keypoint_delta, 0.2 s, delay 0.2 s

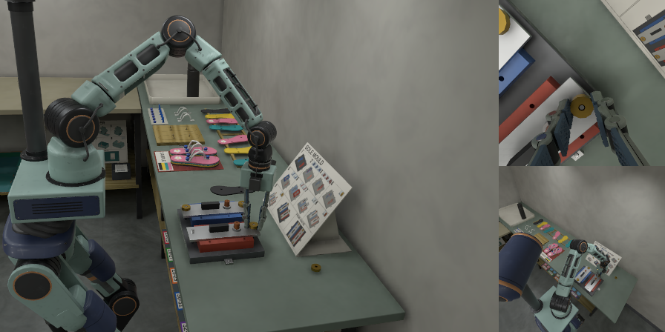R 71 744 1232, 0 100 -1, 97 0 -22, 27. Base. Camera 1559, 3 41 91, 100 -8 0

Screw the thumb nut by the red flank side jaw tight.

R499498501491500515512499484 B500500500
